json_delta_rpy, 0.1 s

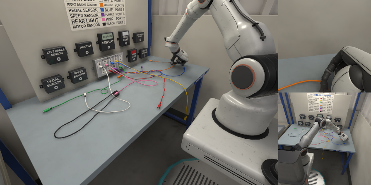R 598 -562 16, 40 -25 -88, -52 -85 1, 0, tips 24 55 156, 27 72 157, 9 64 89, -14 62 79, -31 59 72. Base. Camera 85 503 422, 57 -64 -52, -76 -65 -2

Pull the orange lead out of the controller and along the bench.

{"arm": {"position": {"x": -0.7, "y": -2.3, "z": 0.0}}}
